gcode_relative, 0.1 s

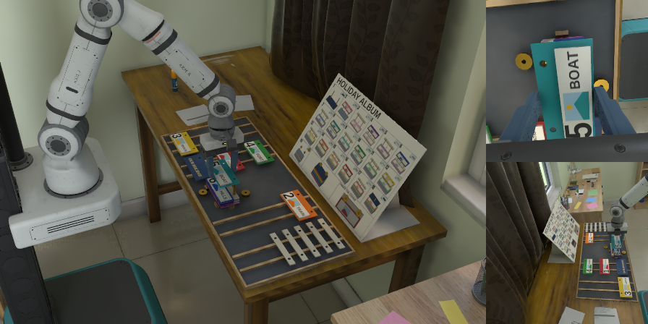R 444 -178 102, -1 0 -100, -100 1 1, 57. Camera -32 -1389 1112, 32 73 -60, 92 -40 1

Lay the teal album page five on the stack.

G91 G1 X0.7 Y0.1 Z-0.1 A0.0 B0.0 C0.0 S41.8
